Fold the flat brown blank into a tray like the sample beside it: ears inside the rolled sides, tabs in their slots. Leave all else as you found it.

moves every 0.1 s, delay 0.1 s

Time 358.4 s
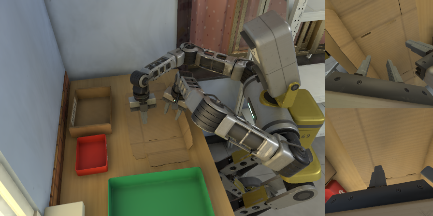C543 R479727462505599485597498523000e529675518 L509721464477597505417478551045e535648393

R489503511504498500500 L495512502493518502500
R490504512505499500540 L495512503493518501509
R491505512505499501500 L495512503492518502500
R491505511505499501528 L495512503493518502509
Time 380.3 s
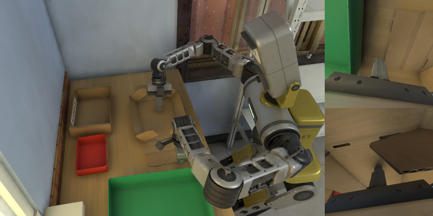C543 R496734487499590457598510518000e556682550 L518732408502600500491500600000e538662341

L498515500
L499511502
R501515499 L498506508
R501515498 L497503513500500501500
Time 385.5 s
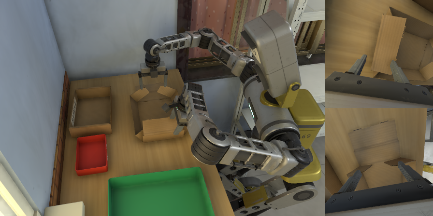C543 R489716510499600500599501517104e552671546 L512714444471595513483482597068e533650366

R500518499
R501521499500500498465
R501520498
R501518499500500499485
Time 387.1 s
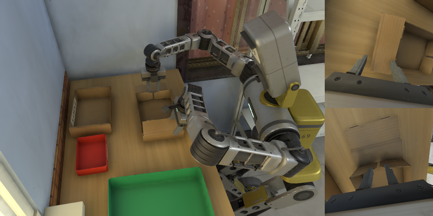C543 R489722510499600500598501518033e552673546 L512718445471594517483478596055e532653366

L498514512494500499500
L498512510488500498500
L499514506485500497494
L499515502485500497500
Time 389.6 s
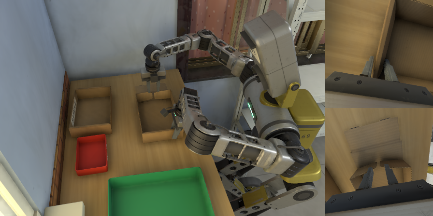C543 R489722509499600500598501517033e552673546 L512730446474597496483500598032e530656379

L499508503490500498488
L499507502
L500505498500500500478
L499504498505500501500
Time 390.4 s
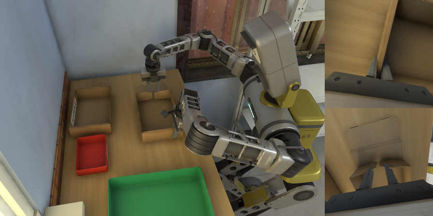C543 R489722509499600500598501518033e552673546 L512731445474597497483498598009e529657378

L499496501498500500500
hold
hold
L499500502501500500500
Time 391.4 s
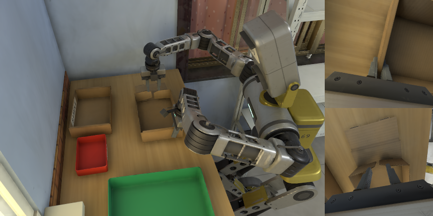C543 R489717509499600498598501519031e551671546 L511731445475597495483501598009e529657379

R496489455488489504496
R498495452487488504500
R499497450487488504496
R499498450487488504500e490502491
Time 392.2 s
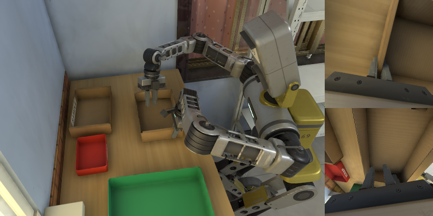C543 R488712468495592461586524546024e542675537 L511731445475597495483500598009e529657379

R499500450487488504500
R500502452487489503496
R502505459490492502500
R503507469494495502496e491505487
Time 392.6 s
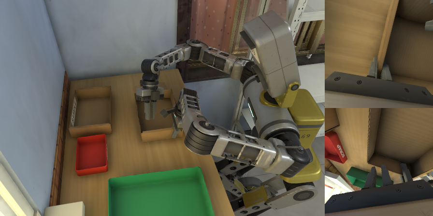C543 R487712447499583444575537554016e535680530 L511731445475597495483500598009e529657379

R502511483 Le501497501
R501516495499500500497
R500518500500500500500 L500501500
R500517501500500500497 L500502500
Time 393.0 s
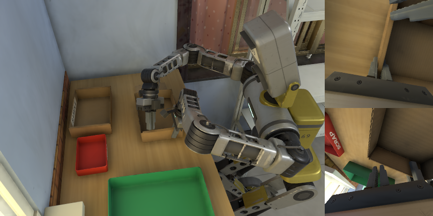C543 R488718441499581441574540554007e534682528 L511731445475597495483500598009e530656379

R499518501 L500503500
R498521501 L502504501
R498523500
R498524500 L502505501500500499504
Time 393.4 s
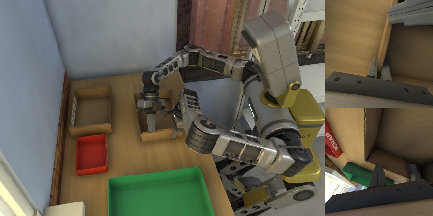C543 R489719441499579439573542554000e535683529 L511731445474596495482500598009e529657379

R498524500
hold
hold
hold
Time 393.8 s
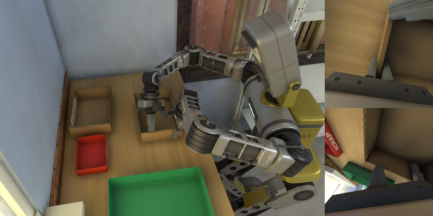C543 R489719441499579439573543553000e535683529 L512732446475597495482500598013e529657379

hold
hold
L497501499
hold
L498501499500500500500
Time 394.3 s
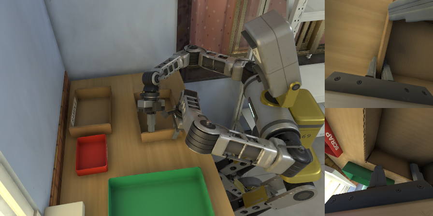C543 R489719441499579439573543553000e535684529 L512732445475597495482500598013e529657379

hold
hold
L498501500500500500493
hold
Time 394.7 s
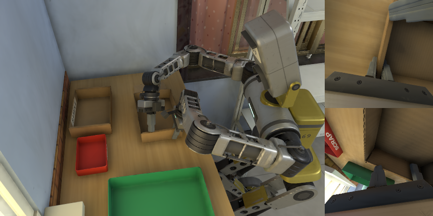C543 R489719441499579439573543553000e535684529 L512732445474596495482500598009e529657379

hold
hold
R498516500
R498504500
R496491502
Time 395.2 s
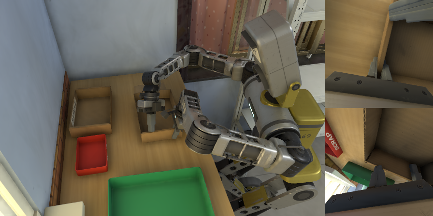C543 R489719441499580439573542554000e535683529 L512732445474596496482500598009e529657379

R494479505
R501476510503497502500 L500501498
R515485517505492503500 L500501495500501499500
R520493528507488503500 L501501491
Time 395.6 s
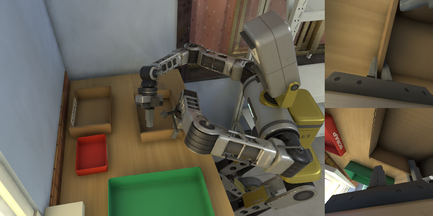C543 R489712444500582443571540558000e536679530 L511732445474596496483500598009e529657378

R515497541508487504500 L501501487500501500500
R509499549508487504500 L501501485499502500500
R507500551508487503500e518494520 L501501485
R507500551508486503500 L502501485500501500500
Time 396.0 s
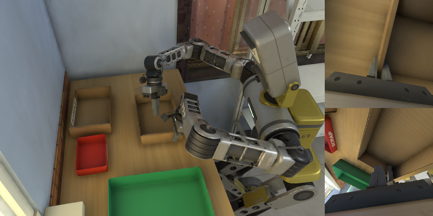C543 R495711462505588453556536574000e543677538 L512732439474597496485500599009e530656372

R507500551508486504500 L502501485500501500500
R507500551508487504500 L501501485
R507500550508487503500 L501501485500501500500
R507500550508487503500 L501501486500502500500
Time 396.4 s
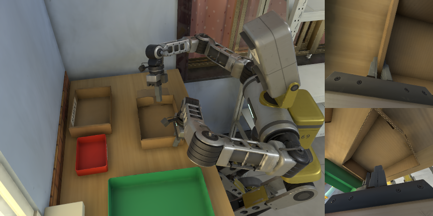C543 R498710484508593465538530588000e550676546 L513732433474597497486500599009e531656366

R506500551508487504500 L501501488
R506500551508487504500 L501501489499501500500
R506499551508486504500e519495512 L501501491499501500500
R507500550508486504500 L500501494500501500500
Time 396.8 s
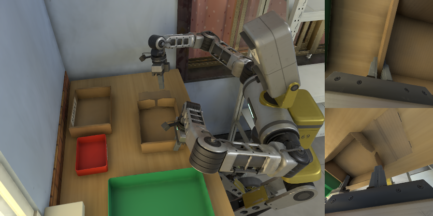C543 R501710505508597477518521596000e558676551 L513732428474597497489500599009e532655361

R507502550508487503500
R505513544508487503500
R503528534508487504500
R501536522508487504500
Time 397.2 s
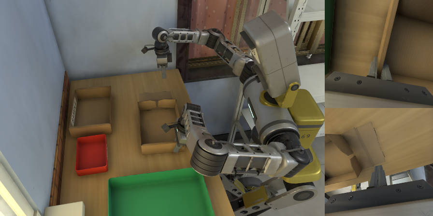C543 R503714525506599490498510599000e566677556 L513732427474597498489500599009e532655360

R500535512508486504500
R499525505506489503500 L500501500500500500504
R499512501
hold
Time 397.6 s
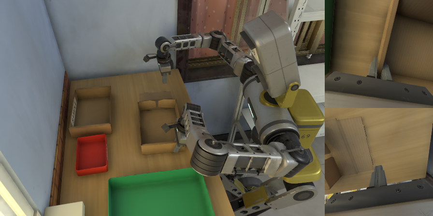C543 R503726530502600500481500598000e568680557 L513732427474597497489500599013e532656360

hold
R500500500500500500500
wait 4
L501499501
hold
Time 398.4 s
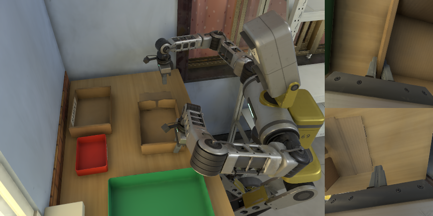C543 R503726530502600500481500598000e568680557 L513732427474597497489500599013e532655360

L501500500
hold
hold
L502489500500500500515
L504478501
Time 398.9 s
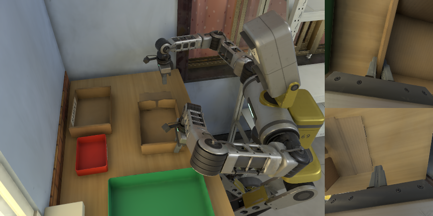C543 R503726530502600500481500598000e568680557 L514731427474597497489500599017e532655360

L507471501e508482498
L509470501
L509470501
L507473503500500500495
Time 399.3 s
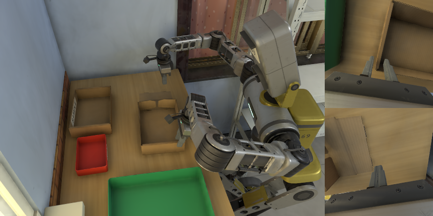C543 R503726530502600500481500598000e568680557 L517718428474597498489500599028e536648359

L498482514501500499500
L489491526502500497491
L482496535502501496500
L480499538502501497493
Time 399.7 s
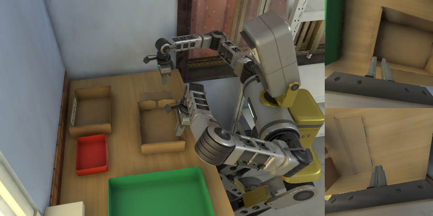C543 R503726530502600500481500598000e568680557 L514712437478597500490498599014e534648367

L482511534503501497500
L485525528503500497495
L488536520503500498500e491521520
L491540515503501498500e492522514
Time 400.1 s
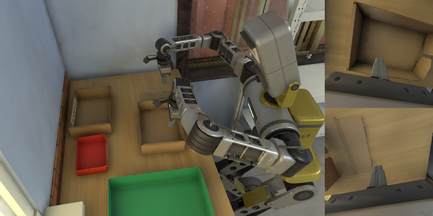C543 R503726530502600500481500598000e568680557 L507722450482598503490495599000e530655378

L493538510503501498500e493522508
L495532508503500497500
L497524505
L499517501
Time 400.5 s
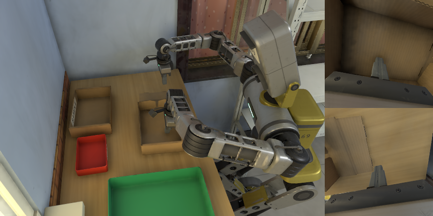C543 R503726530502600500481500598000e568680557 L505734453486599507490492599000e528663381

L500513499
hold
hold
hold
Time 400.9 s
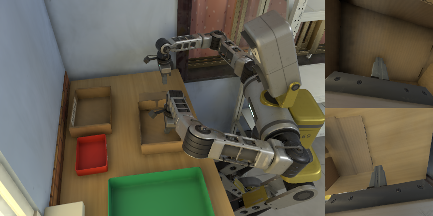C543 R503726530502600500481500598000e568680557 L505734453485599508491491599000e527663381

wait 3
R498500501
hold
hold
R499501500
hold
R498506499
R496514499
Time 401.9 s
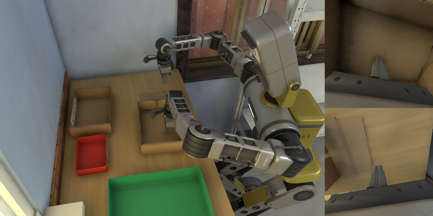C543 R503726530502600500481500598000e568680557 L505734453485599508491491599000e527663381

R495520499
R495521499
R496518499
R498513499
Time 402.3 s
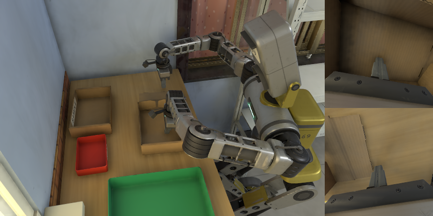C543 R501734529502600500481500598000e567682556 L505734453485599508491491599000e527663381

R500508496 L500513500
R500504490 L500513502
R501503487499499504500
R500501490497499511500
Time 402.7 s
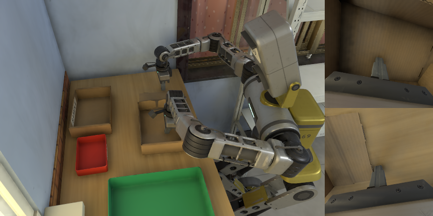C543 R501736527501600501481499598000e567682556 L505734453485599507491492599000e527663381

R500499494496499516500
R500498494495499518500
R500497493495501514500
R501496493495504506500
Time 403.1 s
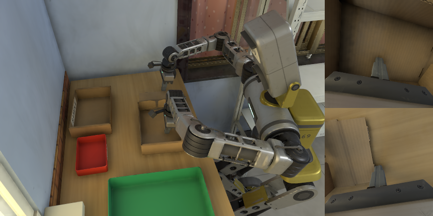C543 R501735527477597498482498598000e579682560 L505734453485599506491492599000e527663381

R501498493494507501500
R502499493494508499500
R501495493492504498500
R501487492488498498500
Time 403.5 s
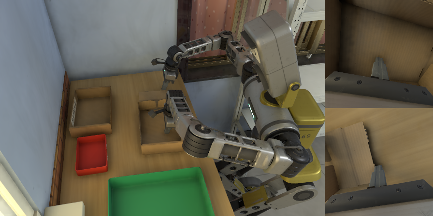C543 R502733526474596495493503600000e581682561 L505734453485599506491492599000e528663381

R501478487486496498500
R502469479485497498500
R503465470487498498500
R504465463
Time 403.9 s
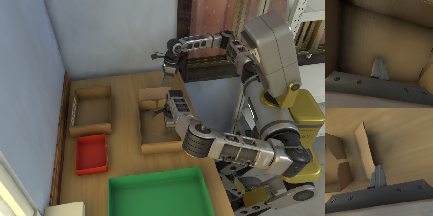C543 R502722521476594476490522597000e581681561 L505734453485599506491492599000e528663381

R504470459499499500510
R504476458503500500500e477490492 L500513502
R504487461505500500535
R503498467505500500500
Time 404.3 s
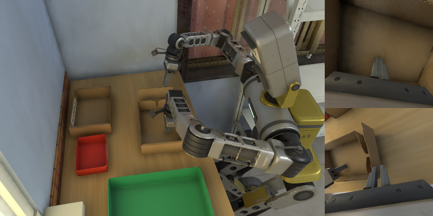C543 R504710504476594477490522597023e571677558 L505734453485599507491492599000e528663381

R502509475503500500530
R501517482
R501517488
hold
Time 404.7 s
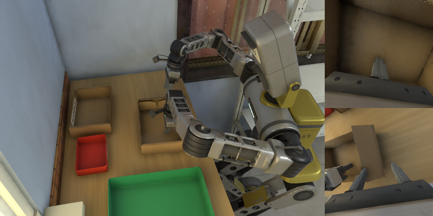C543 R505714494476595480490518598068e567678556 L505734453485599507491492599000e528663381

R499504500
R499502501
hold
hold
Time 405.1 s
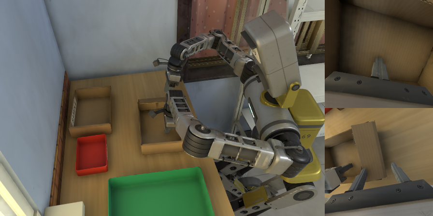C543 R506715493476595480490518598068e566678556 L505734453485599507491492599000e527663381

R499510498497499499497
R499517494494500499500
R500517491499500500490
R500513489506500501489
R500513490512500500500
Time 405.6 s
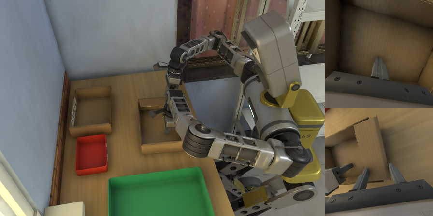C543 R506720490476594478489520597054e565680555 L505734453485599506491492599000e527663381

R500515494515500501495
R499516499515500501500
R499518502514500501488
R498519506511500501500
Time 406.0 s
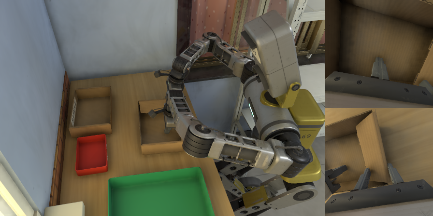C543 R506725488474597498490500599040e556680550 L505734453485599507491492599000e527663381

R499518508508499500486
R498515509
R499512505499500499490
R499511506496501499490
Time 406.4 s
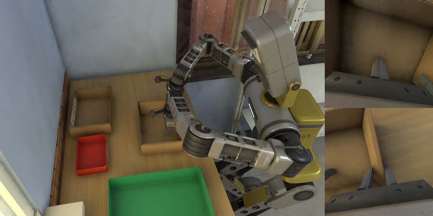C543 R506729490473596506489491599027e556681550 L505734453485599507491492599000e527664381

R499510507496501498490
R498509507496500498490
R498507507496500498490
R498506507499500499490
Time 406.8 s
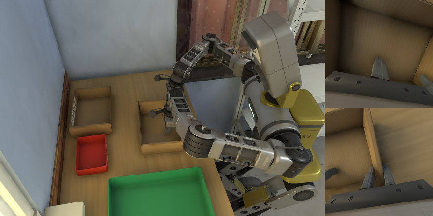C543 R506730490474596496489501599022e560681553 L505734453485599507491491599000e527664381

R499504506503500499490
R499504506504501499490
R499504505
hold
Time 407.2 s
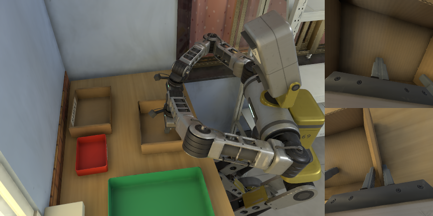C543 R506730491474596495489502599021e560681553 L505734454485599507491491599000e527664381

hold
R499504505503500500510
R499504505503500500507
hold
R498502503
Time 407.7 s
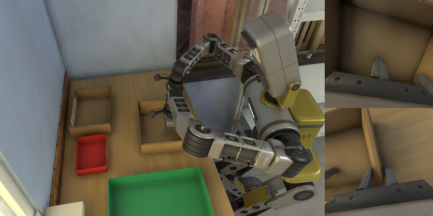C543 R506730491474597496489501599029e560681553 L505734454485599507491491599000e527664381

R498504502504500500505
R499509500509500501500e486498492
R499510500509500501493e487498492
R499505501503500500500e495499497
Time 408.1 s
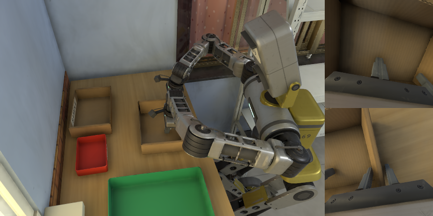C543 R506732491473596504489493599034e557681550 L505734454485599507491491599000e527663381

R499502504497501499475e505501504
R498502504494501498500e510502507
R499501503494500499500e509501506
R499499500495500499500
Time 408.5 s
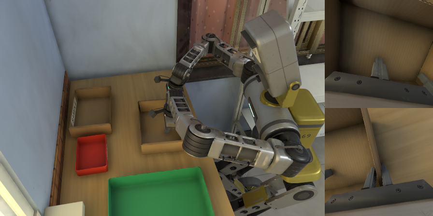C543 R506732492474597498489500599009e561681553 L505734454485599507491492599000e527663381

R499497499
R499496499501500500500
R499495499502500500497
hold
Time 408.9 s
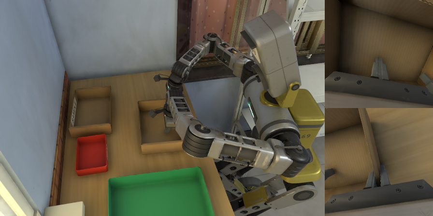C543 R506732492475597497489500599009e560681553 L505734454485599507491492599000e527663381

hold
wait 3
R499498499 L500499500
R499500499 L499485501501499500500
R499501499500500500500 L496474502505494499500
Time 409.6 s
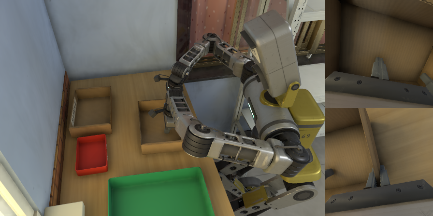C543 R505732492475597497489500599009e560681553 L505733454486599507491492599000e528662381

R500501500 L493470502509488497500
L491471501510485495500
L491471503510485495500
L489473507511485495500
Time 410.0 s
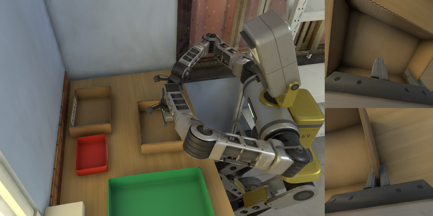C543 R505732492475597497489500599009e560681553 L502721455489598517473481594000e528659376

L486476511511485495500
L484484516511485495500
L484491522510485495500
L483496525510484495500
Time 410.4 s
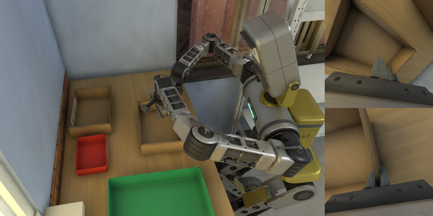C543 R505732492475597497489500599009e560681553 L496712460491595530451469582000e528660378

L483499526511484496500
L483500526511485496500
L483500526511485495500
L483500526511485495500
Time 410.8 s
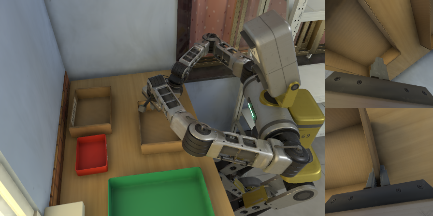C543 R505732492475597497489500599009e560681553 L488711471489590542432463563000e528665385

L484501526511485496500
L487502528510485496500
R500500500 L489504528510486496500
L493505524507490497500
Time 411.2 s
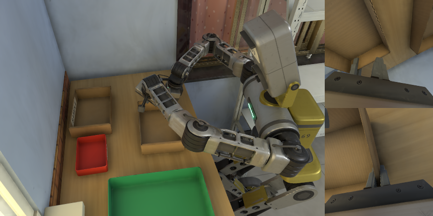C543 R505732492475597497489500599009e560681553 L482712483485584553417460539000e528669393

L495506518
L498510511501499500500
L500515504
L500517500
